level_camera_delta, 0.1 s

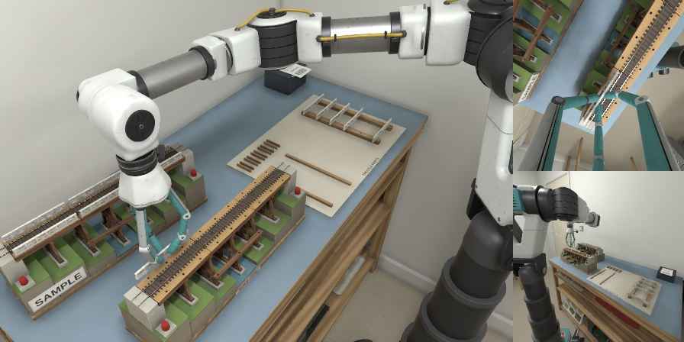R -174 639 509, 4 100 -3, 80 -5 -60, 9, tips 0 -3 199, 12 8 200, -13 8 200. Base. Camera 817, 0 66 75, 100 0 0

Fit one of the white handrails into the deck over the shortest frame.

R501501500500500499491t500508497i497494498m504493498 B500500500
